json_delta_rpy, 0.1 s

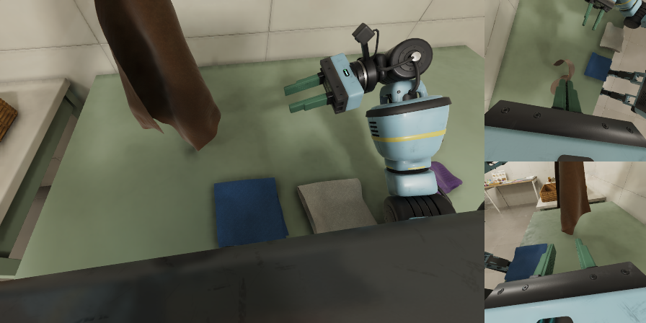R 512 -165 988, 4 94 -33, 99 -1 11, 39. L 548 102 1212, 8 -38 -92, -99 -11 -4, 2. Base. Head -8 58. Camera 187 -9 1282, 52 -7 -85, -14 -99 0

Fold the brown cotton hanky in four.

{"left": {"position": {"x": -6.6, "y": 0.1, "z": 6.1}, "rotation": {"roll": -0.4, "pitch": 0.6, "yaw": -1.2}, "grip": 0.00}}
